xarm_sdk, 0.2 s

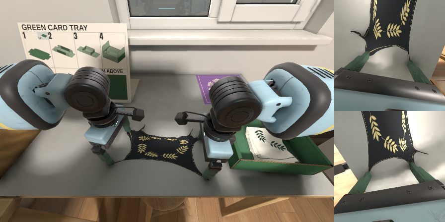R 409 -111 793, 0 3 -100, 100 -6 0, 107. L 445 151 793, 0 -2 -100, -97 22 0, 107. Base. Head 0 46. Camera 237 0 1152, 70 0 -71, 0 -100 0
right.set_servo_cartesian([409.3, -110.6, 792.9, 180.0, -1.9, 86.3])
right.set_gripper_position(829)
left.set_servo_cartesian([445.1, 150.6, 792.9, 179.9, -0.9, -102.9])
left.set_gripper_position(827)
base.move(0.0, 0.0, 0.0)
head.move(-0.1, 45.8)

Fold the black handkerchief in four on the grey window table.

right.set_servo_cartesian([407.6, -119.6, 773.9, 180.4, 0.2, 86.8])
right.set_gripper_position(835)
left.set_servo_cartesian([447.3, 160.6, 773.8, 177.5, 1.1, -101.8])
left.set_gripper_position(832)
base.move(0.0, -0.1, 0.0)
